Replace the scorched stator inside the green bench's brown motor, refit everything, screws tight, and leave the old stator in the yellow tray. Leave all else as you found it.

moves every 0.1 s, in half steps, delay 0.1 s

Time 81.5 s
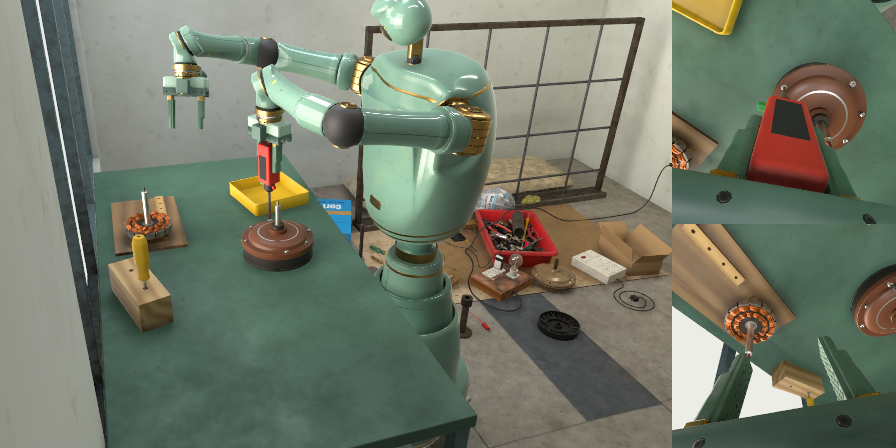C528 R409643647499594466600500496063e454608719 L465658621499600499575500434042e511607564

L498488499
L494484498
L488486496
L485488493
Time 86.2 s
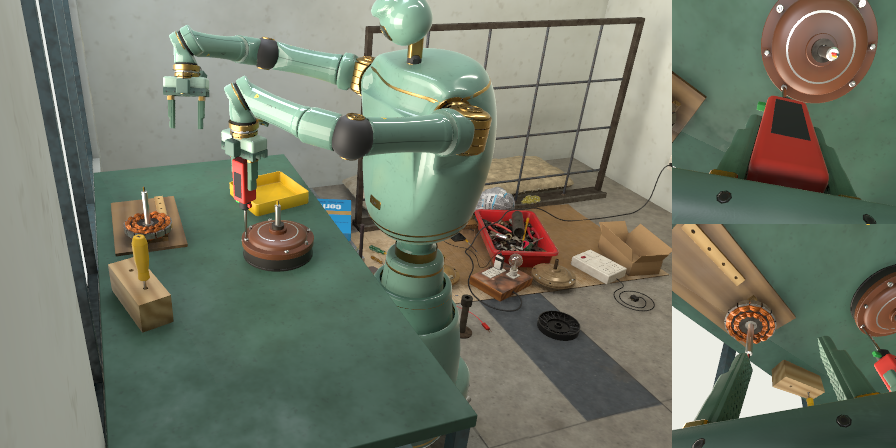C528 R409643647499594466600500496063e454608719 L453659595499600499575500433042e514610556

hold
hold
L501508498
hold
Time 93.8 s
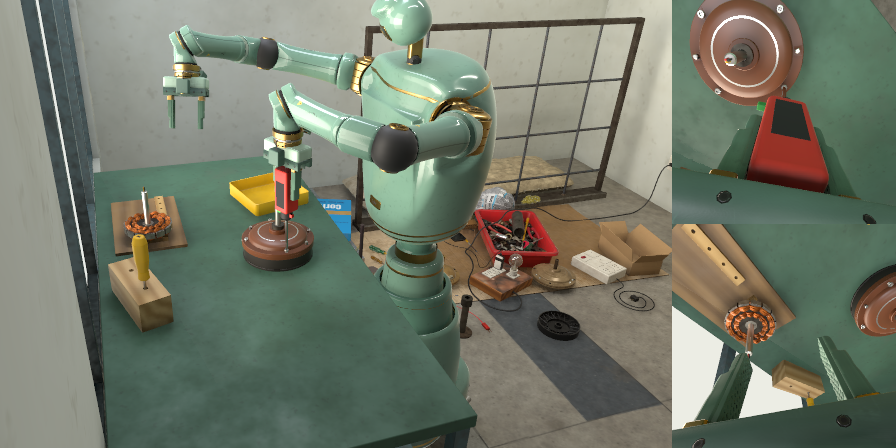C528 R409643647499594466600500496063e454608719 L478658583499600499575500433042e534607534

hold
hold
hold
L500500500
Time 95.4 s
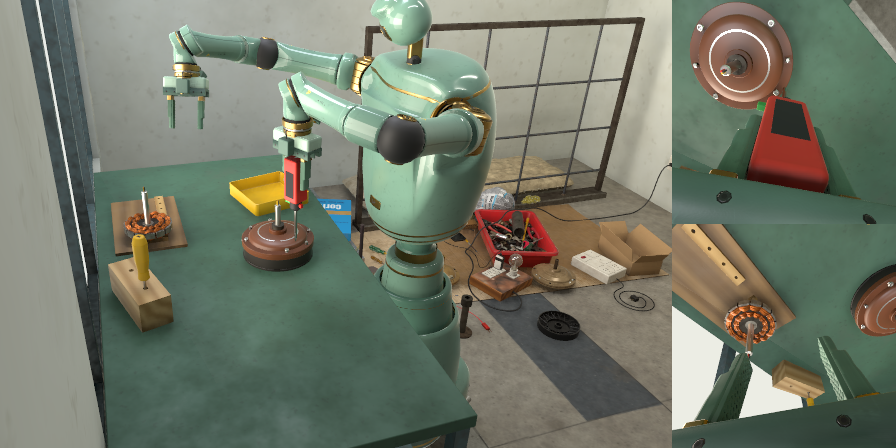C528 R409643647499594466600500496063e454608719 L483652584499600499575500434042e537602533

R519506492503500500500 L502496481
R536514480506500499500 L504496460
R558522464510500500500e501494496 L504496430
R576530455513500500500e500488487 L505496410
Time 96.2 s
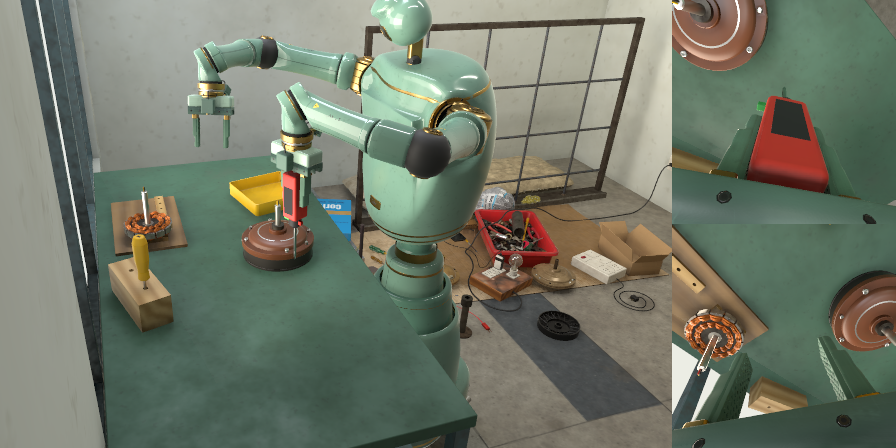C528 R429652635499597477600500496063e454606715 L484652559499600500575500434042e550606525

R587534451514500498500 L505494400
R587534451513500500500 L505494405
R584534451513498500500 L504496427
R587534451514498498500 L502496448498500499500
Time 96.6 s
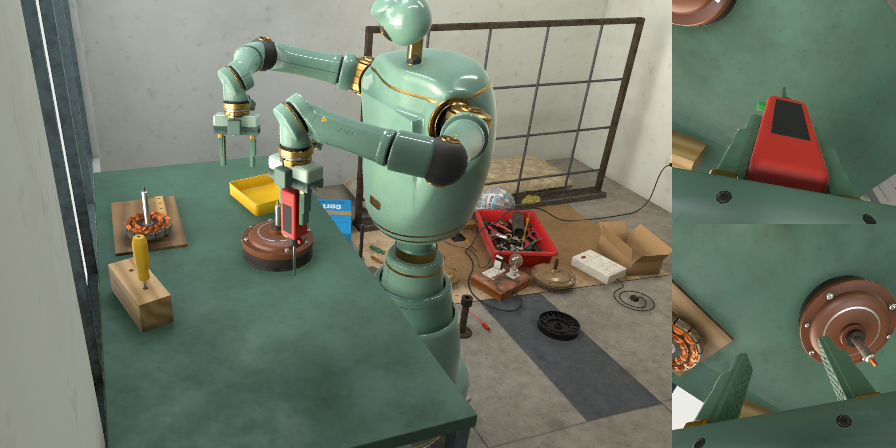C528 R448660624499599487600500496063e454605703 L485651538499600500575501433042e557609522

R585534452514500498500 L501496476
R581532454513500500500 L501496493
R567524463508498499500
R544516476506498499500
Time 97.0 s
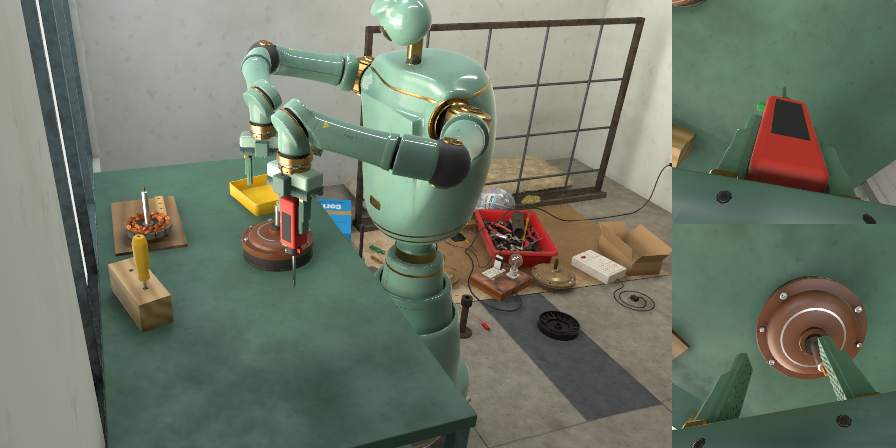C528 R465667613500600497600500497063e456604686 L485651530500600499575500433042e557609522

R523508490
hold
hold
R502498501500500500500
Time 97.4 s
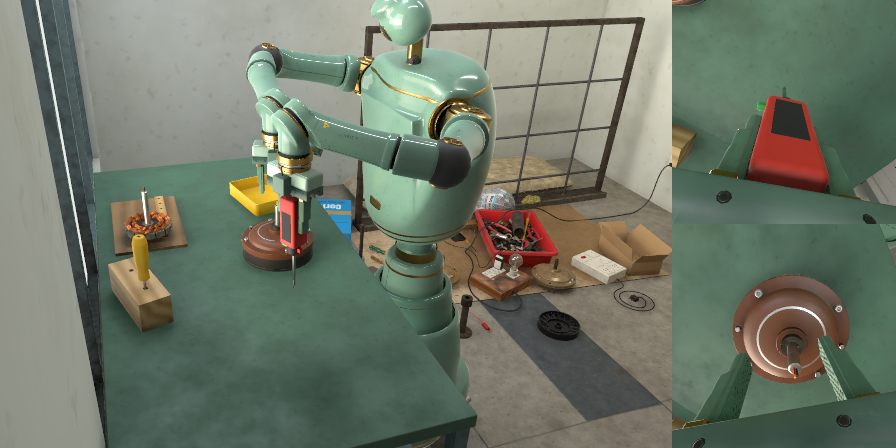C528 R471670610500600500600500498063e458604680 L485651530500600499575500433042e557609522

R501502498
R502512491
R502526481
R503544470
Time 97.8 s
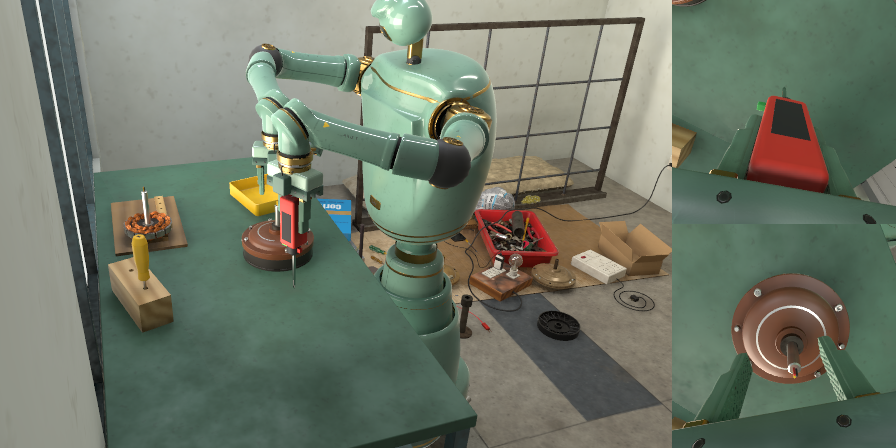C528 R471671609500600500600500498063e458605679 L485651530500600499575500433042e557609522

R504558465
R504560472500500500500
R502556484
R502548494
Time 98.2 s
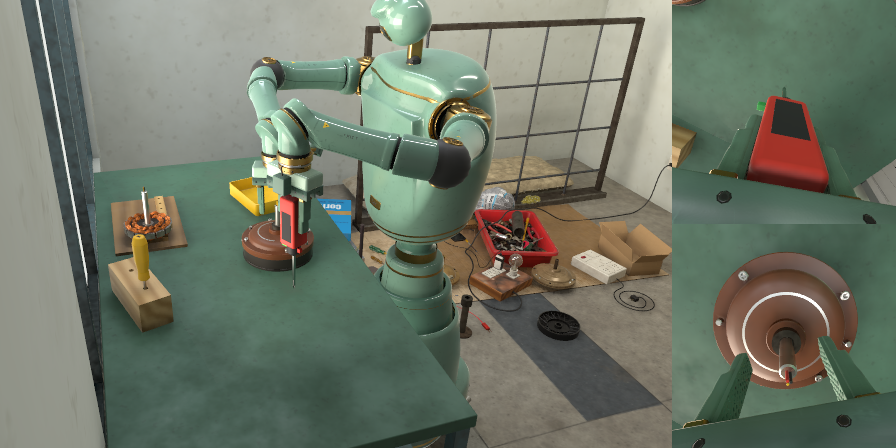C528 R472682603500600501600500498063e460613672 L485651530500600499575500433042e557609522

R502538501
R502528501
R502520501
R502510501
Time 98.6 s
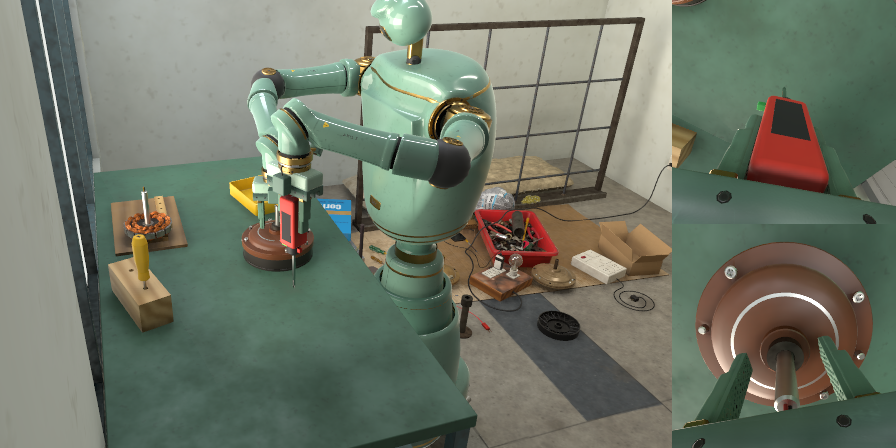C528 R472691602500600500600500498063e461619671 L485651531500600499575500433042e557609522

hold
hold
R500500500500500500460
R500500500500500500460
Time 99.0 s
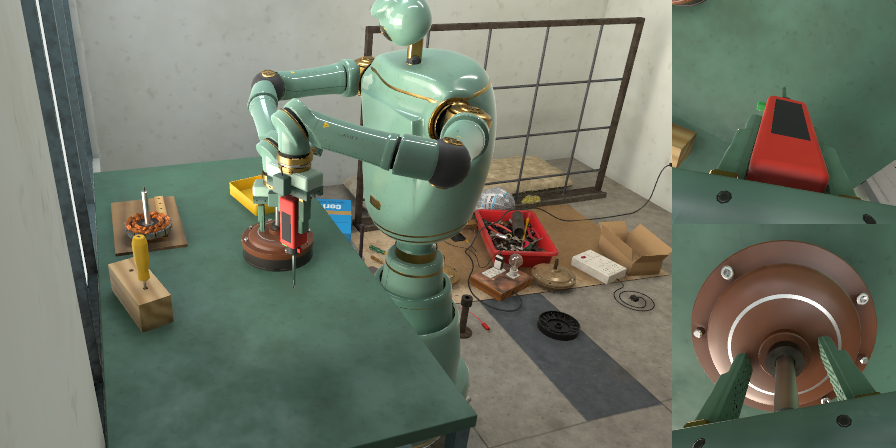C528 R472692602500600500600500498063e461619671 L485651530500600499575500433042e557609522

R502498501500500500460
R499498502500500500490
R499498502500500500490
R500498503500500500490
hold
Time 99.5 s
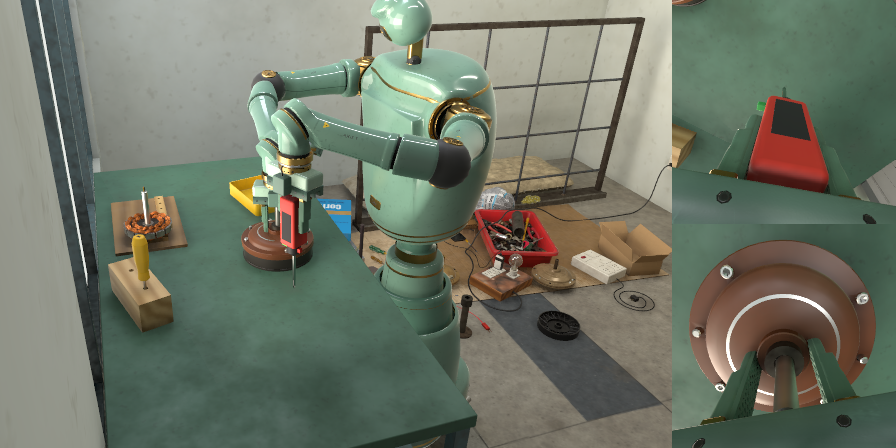C528 R472692602500600500600500498045e461620671 L486651530500600499575500433042e557609522

hold
hold
hold
R500488500
R502474501
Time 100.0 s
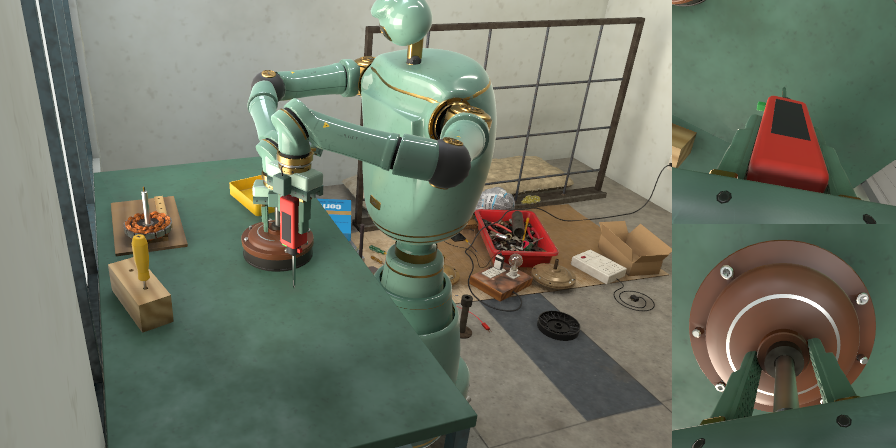C528 R472692602500600500600500498045e461620671 L485651530500600499575500433042e557609522

R503454500
R503440500
R503432500
R502424501
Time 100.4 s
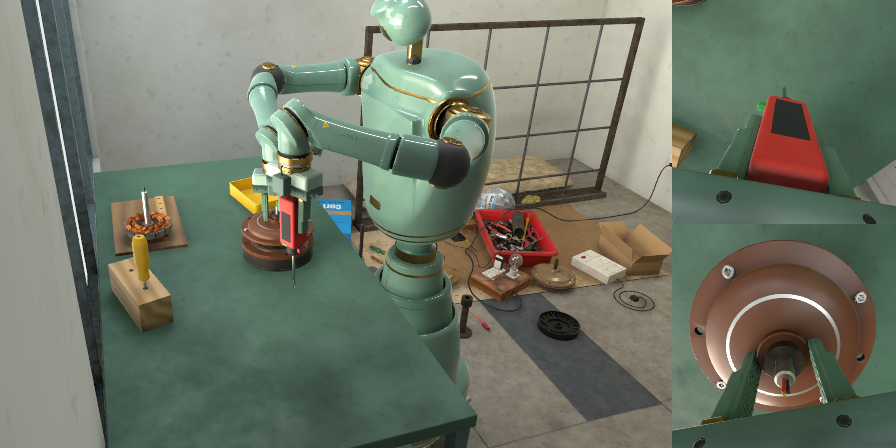C528 R472683602500600500600500498045e460615671 L485651530500600499575500433042e557609522

R502420501
R502422501
R498424503
R491426508
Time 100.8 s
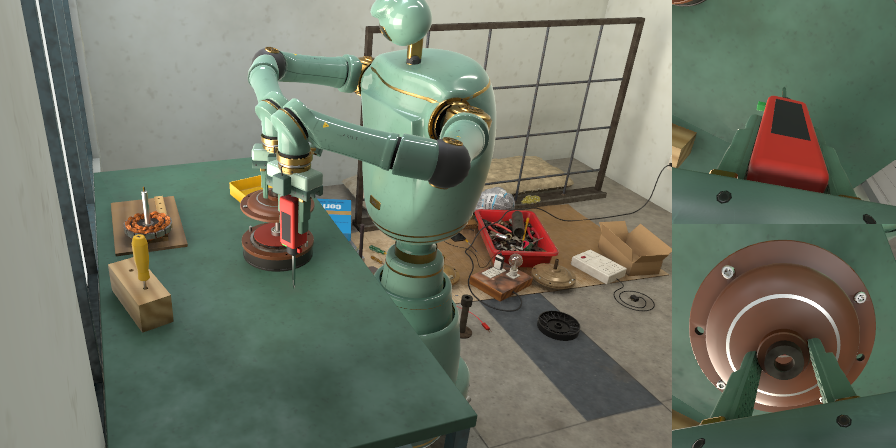C528 R472667602500600501600500498045e461605672 L485651530500600499575500433042e557609522

R476432522
R459442534497502500500
R446458544497504500500
R438478550500504500500
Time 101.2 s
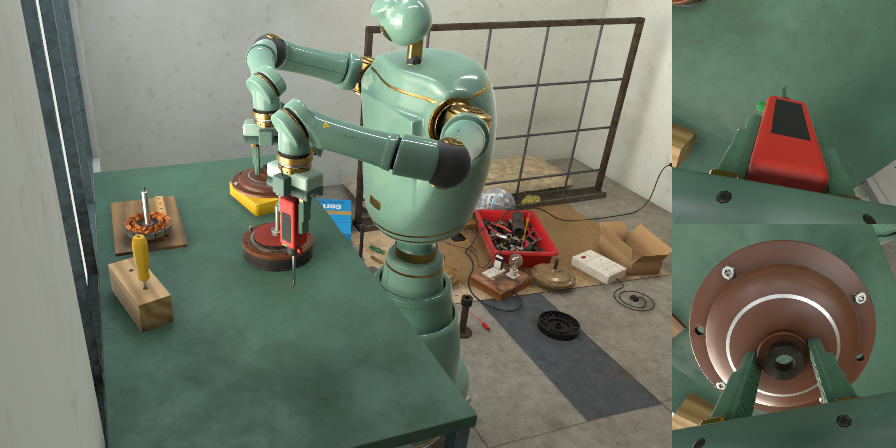C528 R465654607500600500600500497045e461597678 L485651530500600499575500433042e557609522

R436504549502506501500
R437526548502510501500
R440538547500512500500
R443544547500510500500
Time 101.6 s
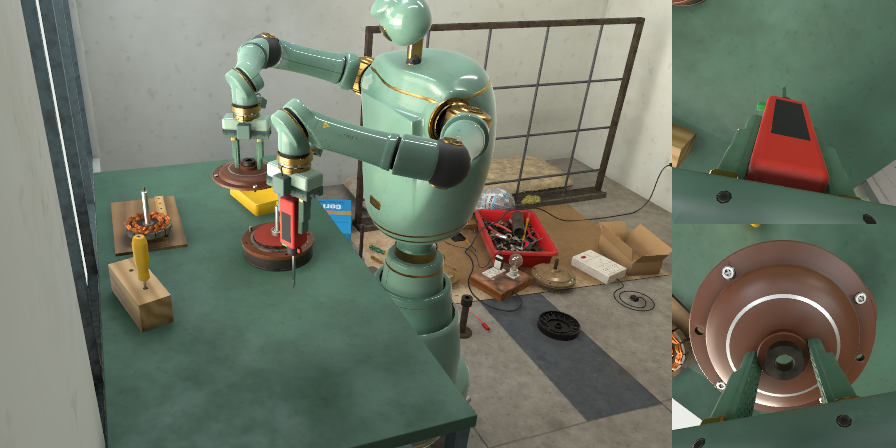C528 R452657617500600500600500491045e457599688 L485651530500600499575500433042e557609522

R444544545500508500500
R444544545500510500500
R446544544502510501500
R448550543502510501500
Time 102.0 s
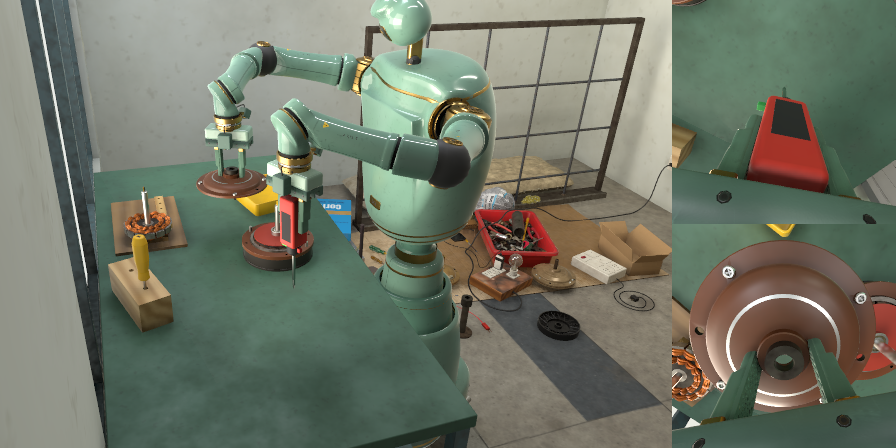C528 R439667627501600500599499484045e454606696 L485651530500600499575500433042e557609522

R461560533500508500500
R476570522499508502500
R490572510
R500570503500502500500
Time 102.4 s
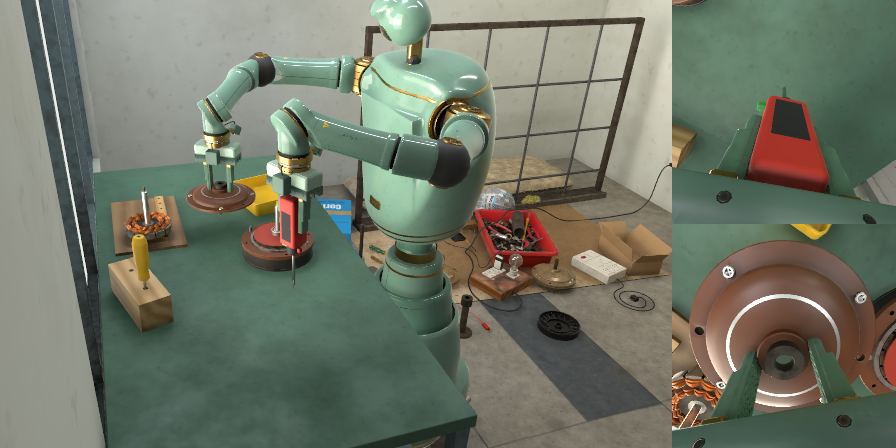C528 R431681633500600500598500478045e453615701 L485651531500600499575500433042e557609522

R503568500
R503564500
R503550500
R504538501
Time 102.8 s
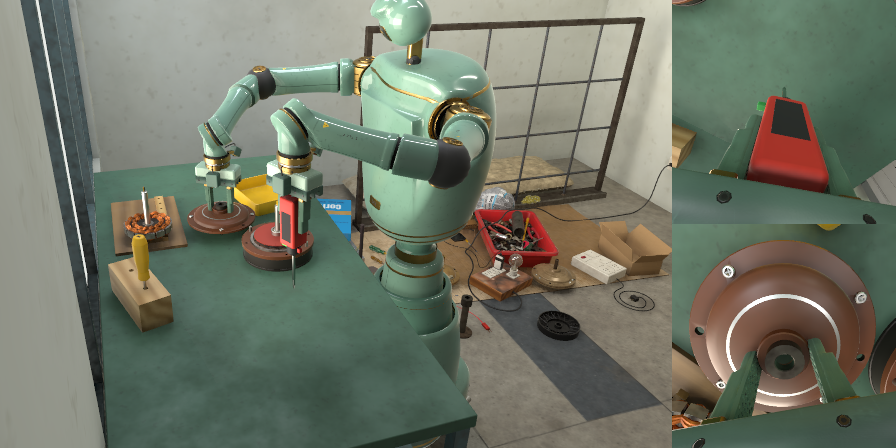C528 R431697633501600500598499478045e453624700 L485651530500600499575500433042e557609522

R504522498
R503512500
R503508500
R503512500500502500517
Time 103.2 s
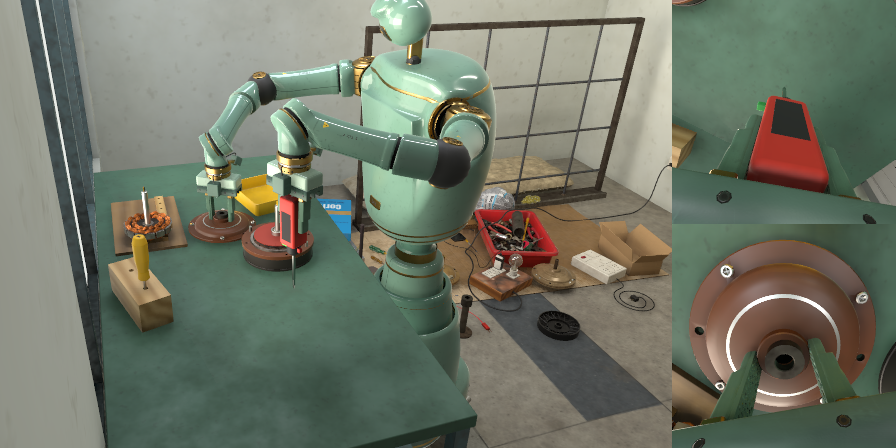C528 R432702633500600500598500478045e453628699 L485651530500600499575500433042e557609522

hold
hold
hold
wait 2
R500482503
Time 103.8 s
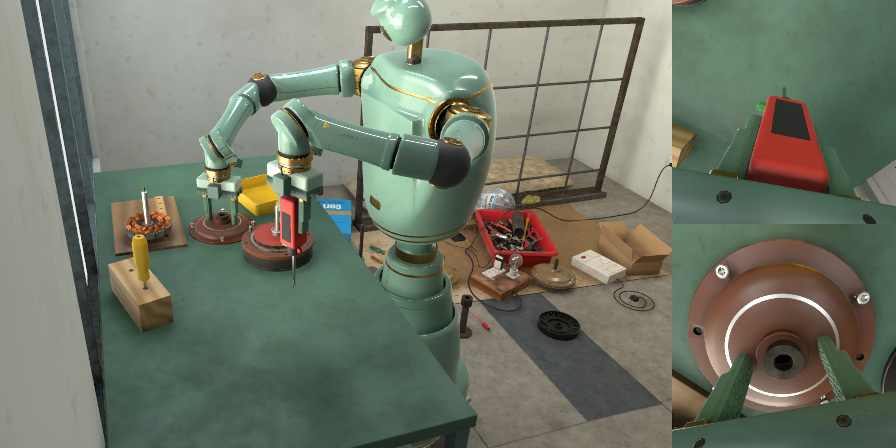C528 R432703632500600500597500478062e453629699 L485651530500600499575500433042e557609522

R503464500
R513452493496500502500e497468510
R530452485489500504497e497468520
R552458472478500506500 Le497506500
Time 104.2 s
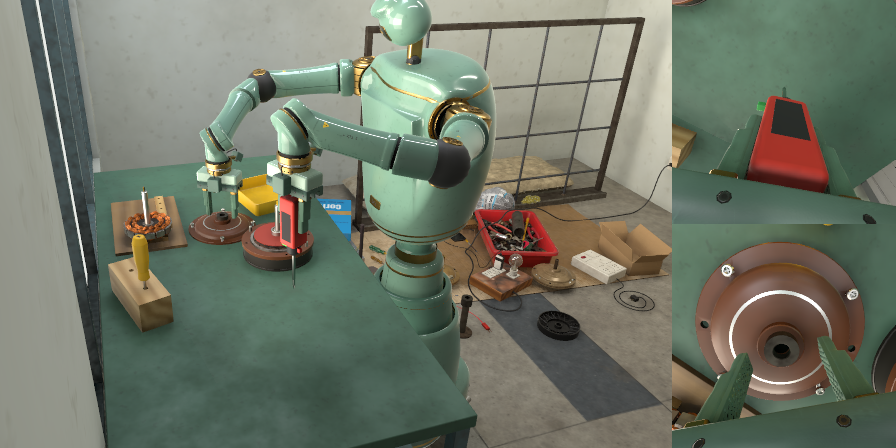C528 R433697632500600499597500477062e453625700 L485651530500600499575500433042e557609522

R570466459471500505500
R579468455467500507500
R583470453467500507500
R583468453467500507500
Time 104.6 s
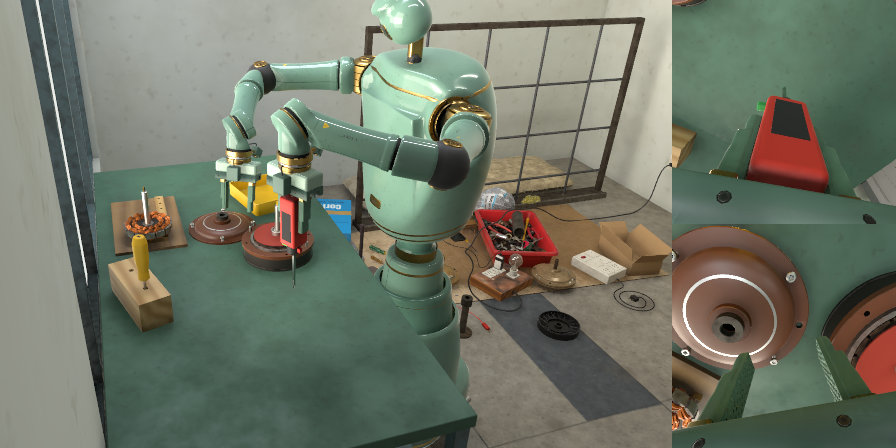C528 R446689624495598479597500478059e453622706 L485651531500600499575500433042e557610522

R581468454467500507496
R579468455467500507500
R576470458468500508500
R559476467475498506500
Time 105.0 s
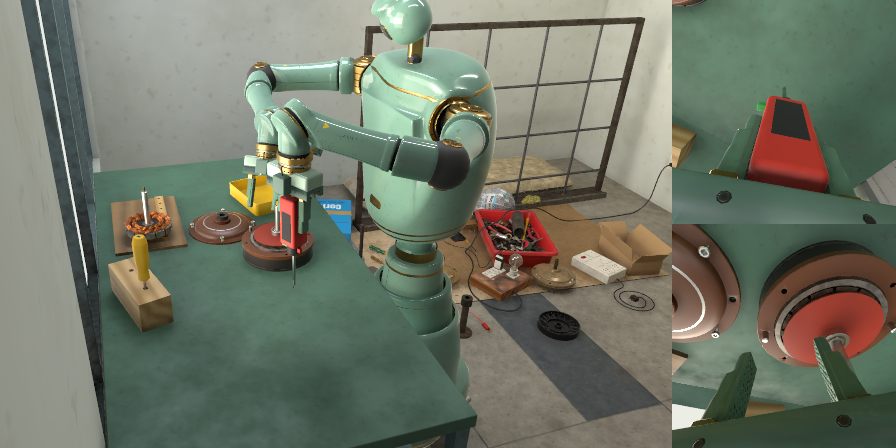C528 R464683614490589456597500478055e453624708 L485651531500600499575500433042e557610522

R541484476482498504500
R521492489
R510496497497500500500
hold
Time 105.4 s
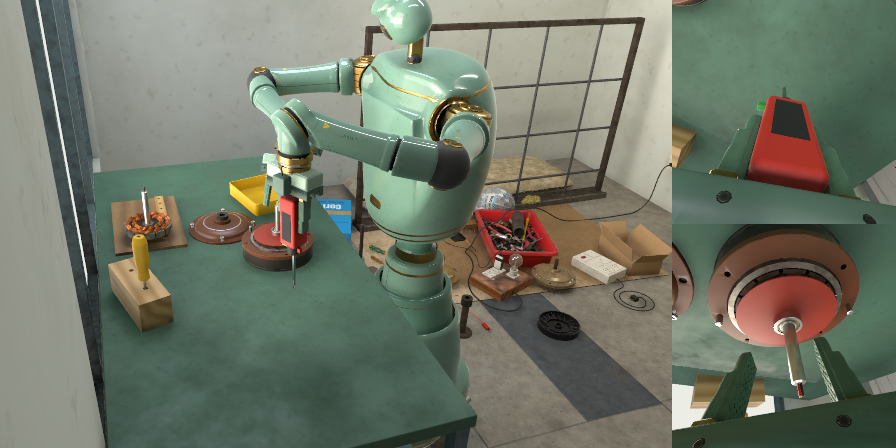C528 R473679609488582444598500478055e453627706 L485651531500600499575500433042e557610522

hold
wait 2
R499500502
hold
R500500503
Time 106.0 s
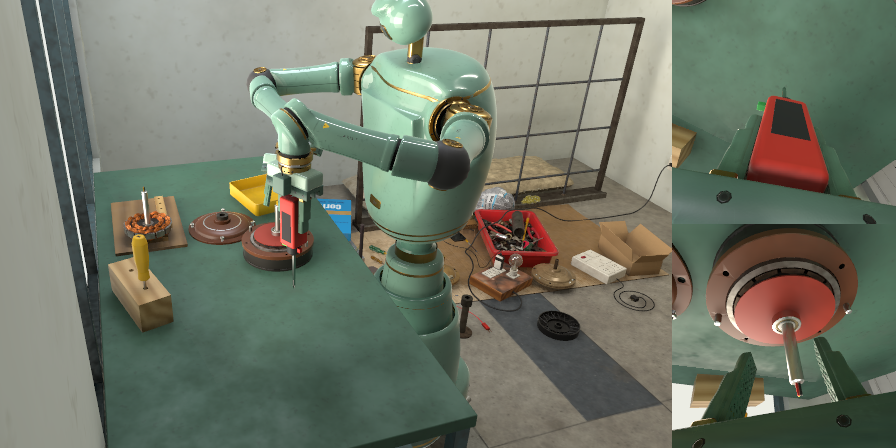C528 R473679609488582444598500478055e453627706 L485651531500600499575500433042e557610522

hold
hold
hold
R503510492
R505524481500500500497
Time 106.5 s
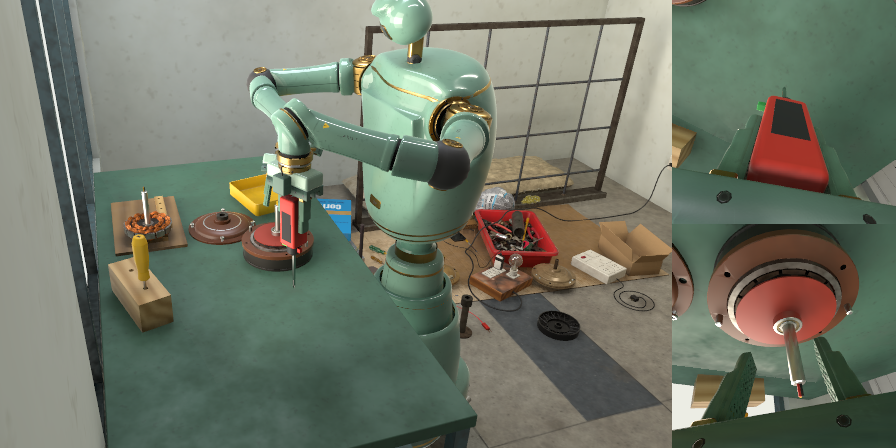C528 R473679609488582444598500478055e453627706 L485651531500600499575500433042e557610522

R504536472
R501540470500500500497
R498534476
R496526482499500502500
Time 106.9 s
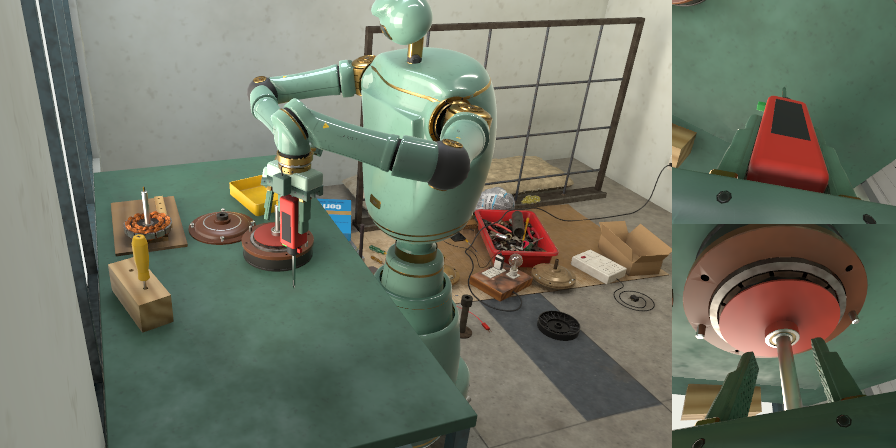C528 R474687603488582445598500478051e454632701 L485651530500600499575500433042e557610522

R498520486
R500516490
R501508496
hold
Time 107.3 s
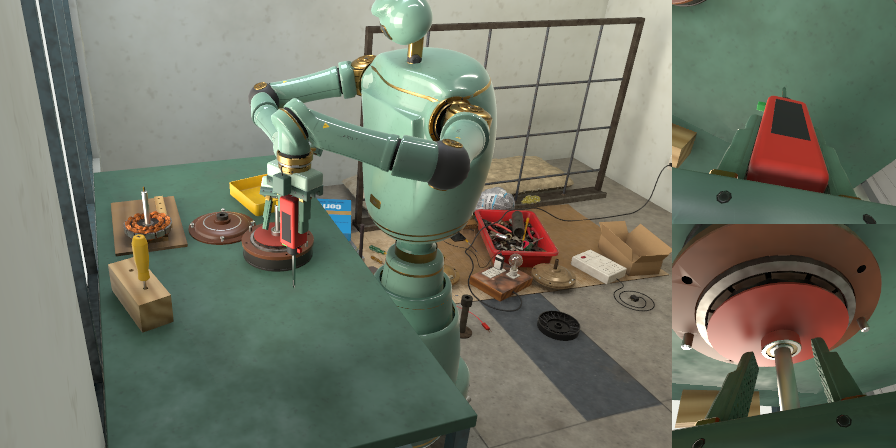C528 R473691600488582444598500478051e455636698 L485651531500600499575500433042e557610522

hold
R500498500500500500493
hold
R502498501500500500493
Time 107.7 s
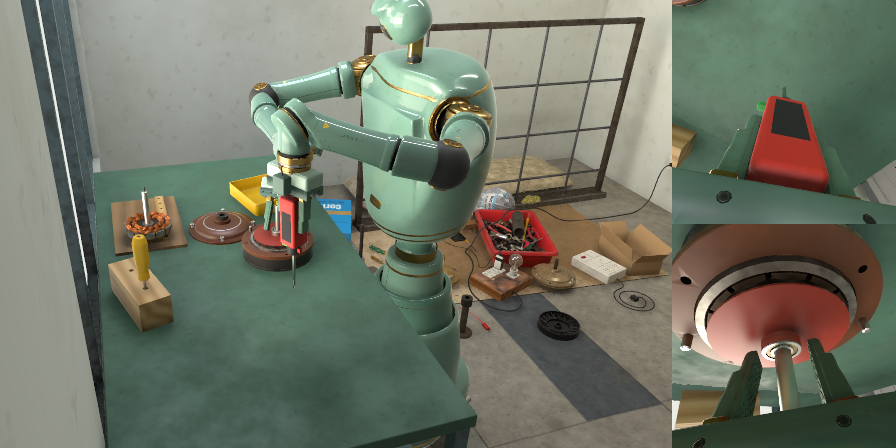C528 R473691600488582444598500478044e455636697 L485651531500600499575500433042e557610522

hold
R502500501500500500493
hold
R502500501500500500493
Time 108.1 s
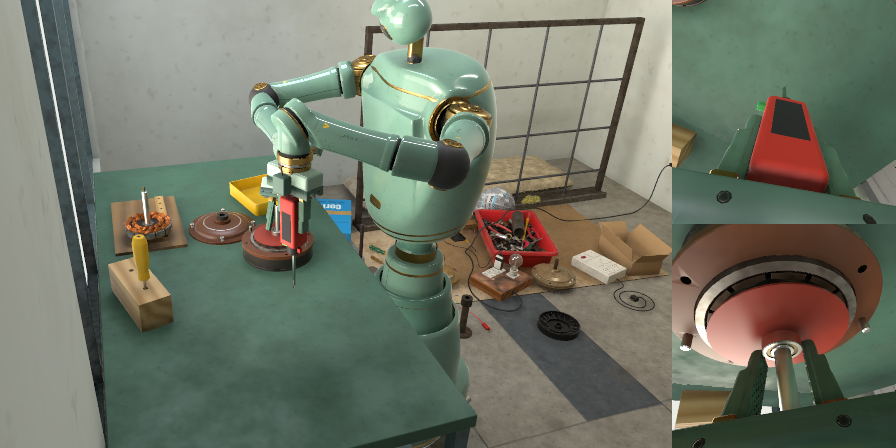C528 R473691600488582444598500478034e455636697 L485651531500600499575500433042e557610522

hold
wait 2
R502488501
R502474501
R501456498
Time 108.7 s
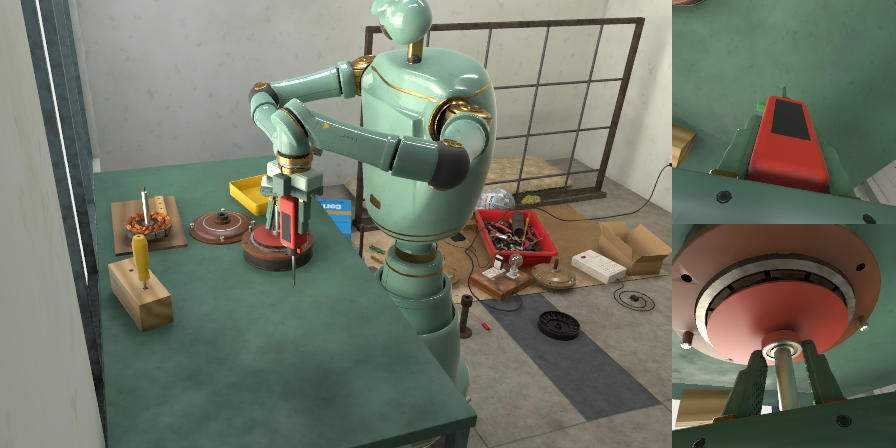C528 R473690600488582444598500478034e455635697 L485651530500600499575500433042e557610522

R503440500
R502428501
R503424500
R503422500
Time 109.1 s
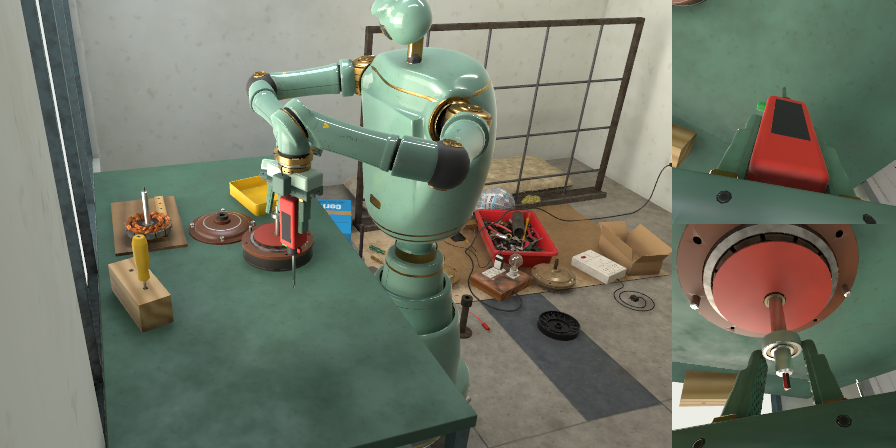C528 R473677600487582444598500478034e454628697 L485651531500600499575500433042e557610522

R498426499
R473440492498502499500
R444466484498504499500
R422500477500506500500
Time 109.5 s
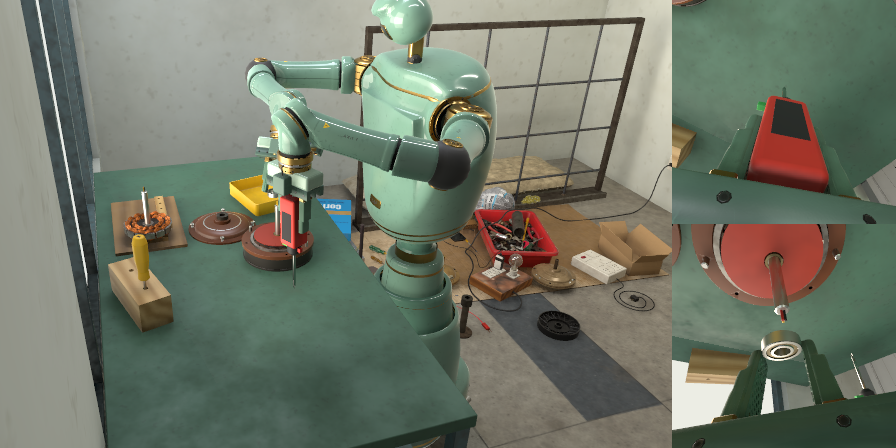C528 R469664598487582444597500477034e453618697 L486651531500600499575500433042e557610522

R411528474500506500500
R413548475500508500500
R416558478499508502500
R418564479499508502500
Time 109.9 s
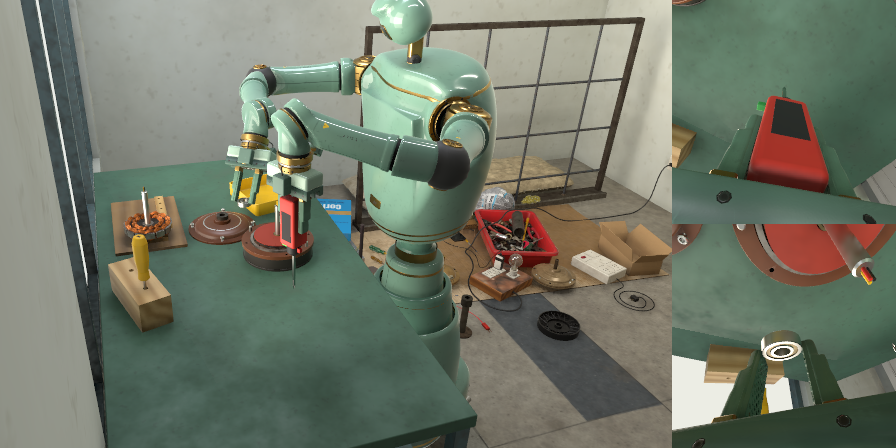C528 R451670593485583446596499473034e453622695 L485651530500600499575500433042e557610522

R419566477499508502500
R419564477499508502500
R423566478499508502500
R429568480499508502500
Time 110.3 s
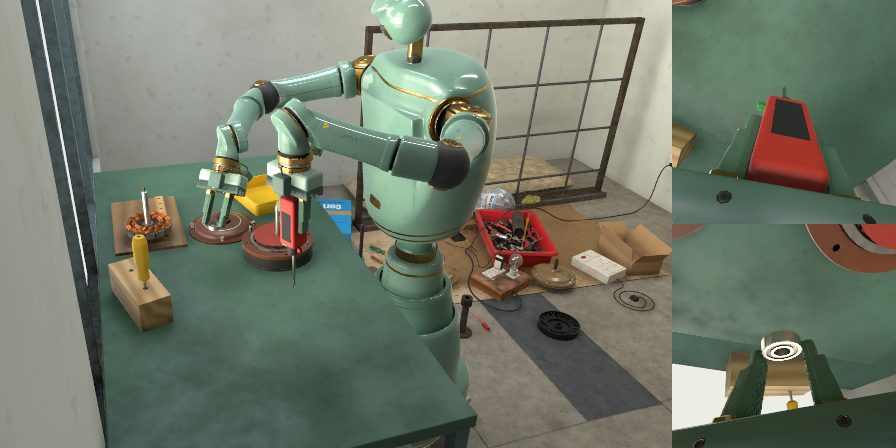C528 R432684587482582446595500468034e456631689 L485651531500600499575500433042e557610522

R440568483499506502500
R459570491499504502500
R482566496e516530477
R494550501
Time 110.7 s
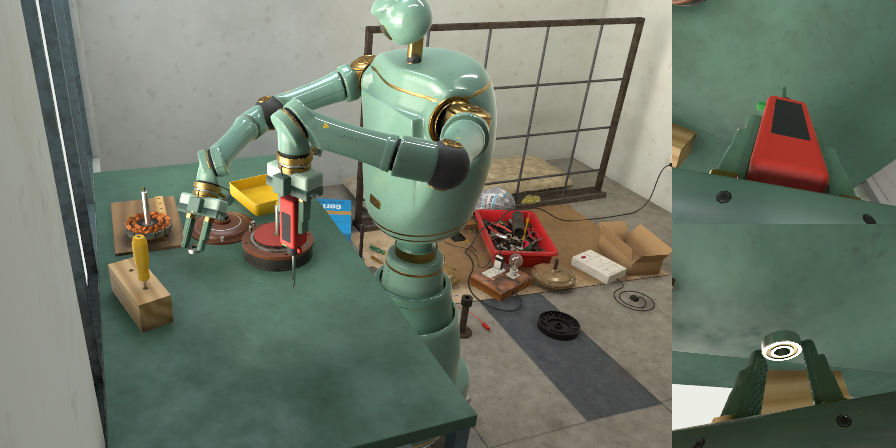C528 R421699584480582447593499464034e460640679 L485651530500600499575500433042e557610522

R500530500
R502518501
R503516502500500500518
hold
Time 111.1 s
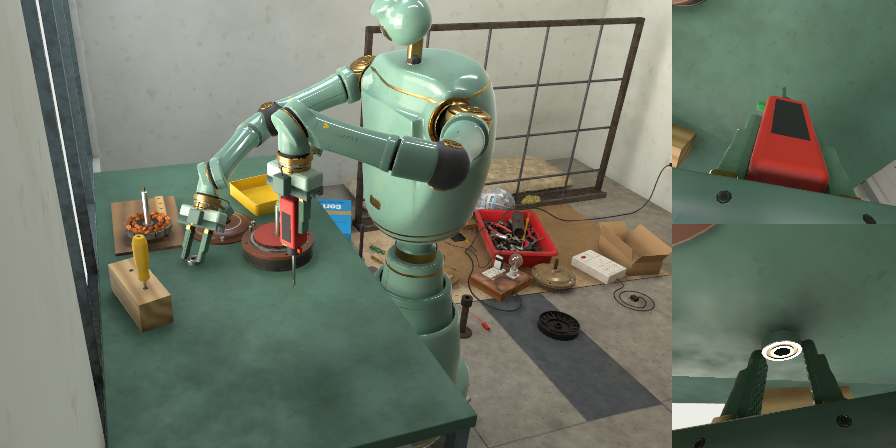C528 R421706584480582447593500464034e462644677 L485651531500600499575500433042e557610522

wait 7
R503498500
hold
hold
hold
R500480503
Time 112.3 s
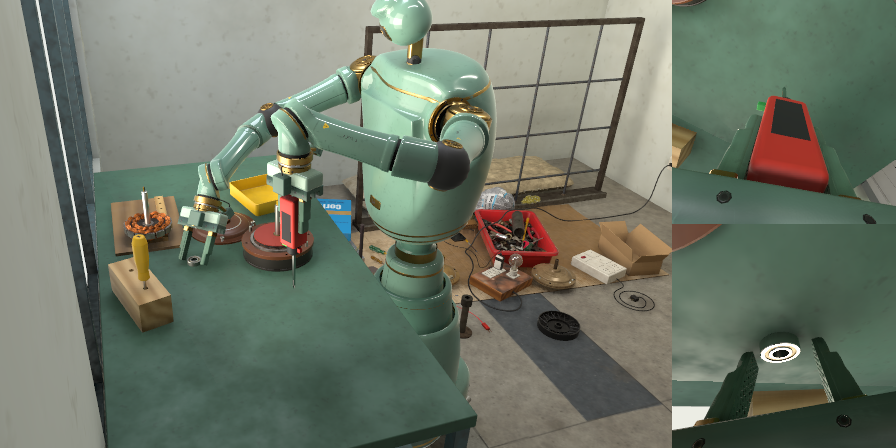C528 R421706584480582447593500464052e463644677 L485651531500600499575500433042e557610522

R499458507
R497442523
R500440543500500500496
R522444556
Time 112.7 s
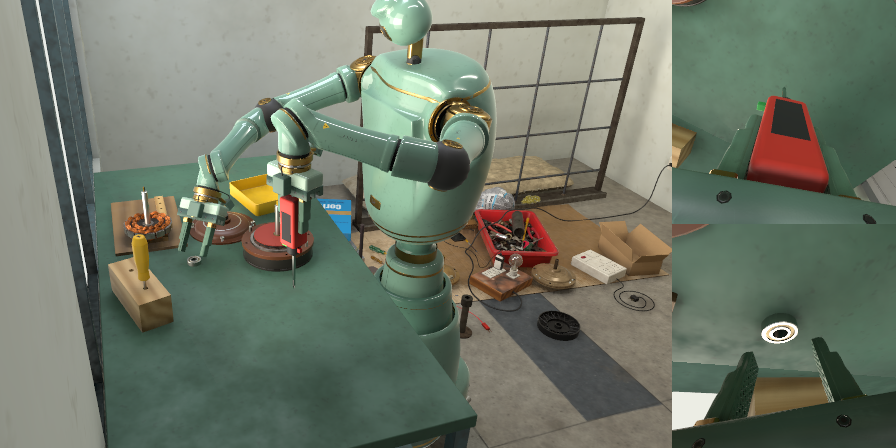C528 R421699586480582446593500464052e460641681 L485651530500600500575500433042e557610522

R553456559
R574466555e481472576
R586474549502500501495
R588478546 L502496501
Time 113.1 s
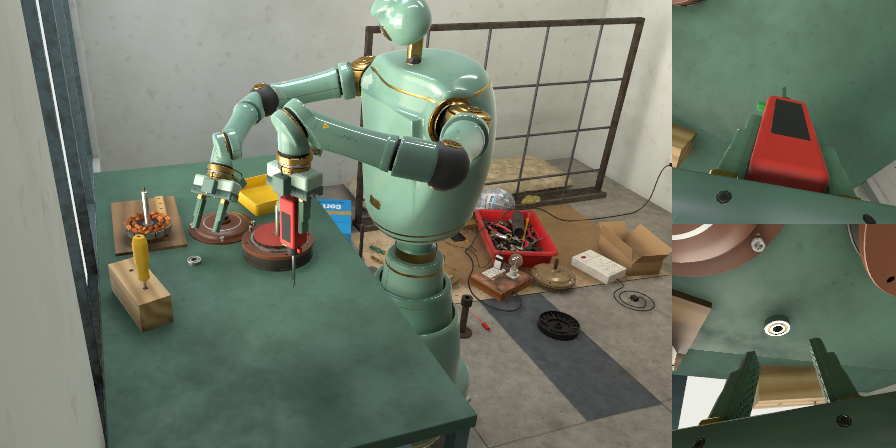C528 R430689598479582446593500464048e455635698 L485651531500600500575500433042e557610522

R590478545501498498500
R588478546
R590478547501498498495
R590478547
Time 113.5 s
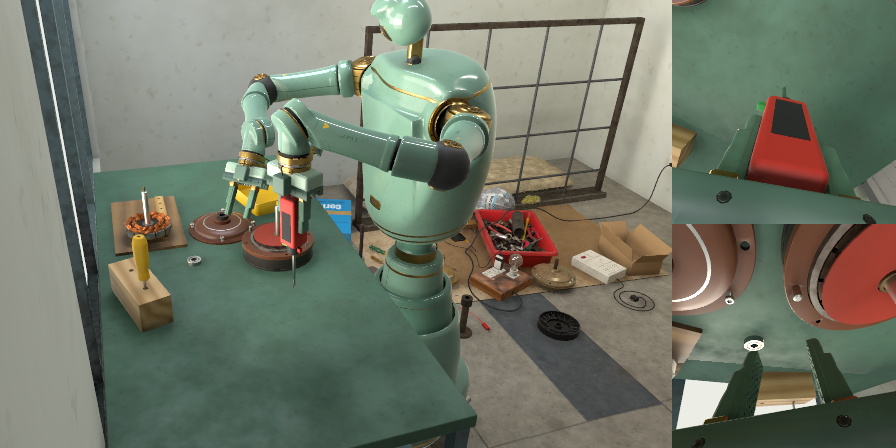C528 R449684607479582446594500465043e454632708 L485651531500600500575500433042e557610522

R588480541502500501497
R586482514
R579486486
R559492467501498498500
